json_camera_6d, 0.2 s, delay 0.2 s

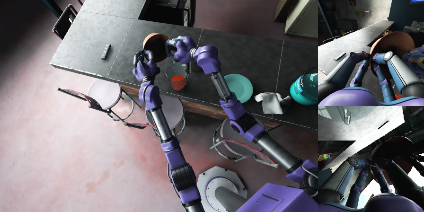R 58 -332 951, -60 -43 68, -62 -28 -73, 4, tips 0 -12 177, 11 1 178, 1 12 177, -11 -1 177. L -78 -281 928, -13 -85 51, 54 -49 -69, 2, tips 0 11 178, 11 0 178, 1 -11 177, -10 0 177. Camera 1096, -15 -33 -93
{"right": {"position": [0.058, -0.332, 0.951], "rotation": [-0.504, 0.858, 0.099, -0.623, -0.282, -0.729], "gripper": 0.004, "thumb": [0.000, -0.012, 0.177], "index": [0.011, 0.001, 0.178], "middle": [0.001, 0.012, 0.177], "ring": [-0.011, -0.001, 0.177]}, "left": {"position": [-0.078, -0.281, 0.928], "rotation": [-0.833, -0.186, -0.521, 0.538, -0.489, -0.687], "gripper": 0.002, "thumb": [0.000, 0.011, 0.178], "index": [0.011, 0.000, 0.178], "middle": [0.001, -0.011, 0.177], "ring": [-0.010, 0.000, 0.177]}}

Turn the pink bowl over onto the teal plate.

{"right": {"position": [0.058, -0.332, 0.951], "rotation": [-0.504, 0.858, 0.100, -0.624, -0.281, -0.729], "gripper": 0.000, "thumb": [0.000, 0.013, 0.159], "index": [-0.028, -0.001, 0.147], "middle": [0.000, -0.024, 0.149], "ring": [0.025, 0.000, 0.147]}, "left": {"position": [-0.078, -0.281, 0.928], "rotation": [-0.834, -0.186, -0.520, 0.537, -0.488, -0.688], "gripper": 0.004, "thumb": [0.000, 0.013, 0.178], "index": [0.013, -0.001, 0.178], "middle": [0.001, -0.013, 0.178], "ring": [-0.013, 0.000, 0.178]}}
